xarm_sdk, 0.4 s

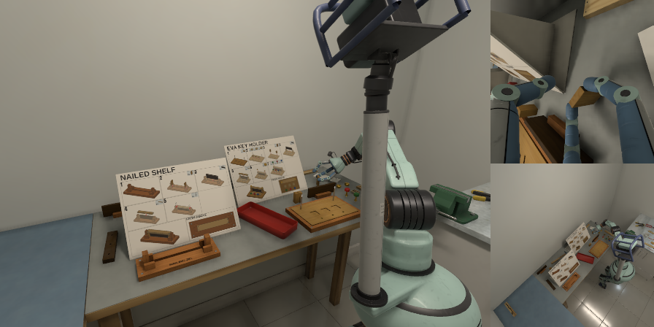R 587 -217 59, 42 71 -57, -29 -49 -82, 40, tips 0 -33 147, 22 13 148, -22 12 148. Base. Camera -441 738 634, 84 -41 -35, -44 -90 0
arm.set_servo_cartesian([587.0, -217.1, 59.2, -124.9, 0.3, -30.6])
arm.set_gripper_position(241)
arm.move_thumb(0.0, -33.2, 146.6)
arm.move_index(22.5, 12.5, 148.0)
arm.move_middle(-22.3, 12.4, 147.9)
base.move(0.0, 0.0, 0.0)

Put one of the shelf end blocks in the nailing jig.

arm.set_servo_cartesian([587.2, -217.2, 94.8, -124.9, 0.3, -30.6])
arm.set_gripper_position(153)
arm.move_thumb(0.0, -33.3, 146.6)
arm.move_index(17.7, 11.6, 146.5)
arm.move_middle(-17.6, 11.5, 146.5)
